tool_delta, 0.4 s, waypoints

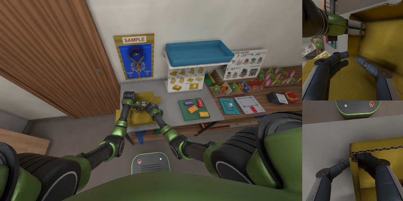R 58 924 382, -3 100 0, -99 -4 -13, 5, tips 0 -7 141, 12 15 146, -12 15 145. L -43 814 443, 73 68 10, -67 74 -10, 18, tips 0 18 145, 12 -17 146, -12 -17 146. Base. Head -6 57. Camera 1725, 0 84 54, 100 0 0

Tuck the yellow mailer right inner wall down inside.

R501500501498500500496t500517492i500475487m500480491 L497449577521499500501t500500500i500499500m500500500 B500500500 E501500
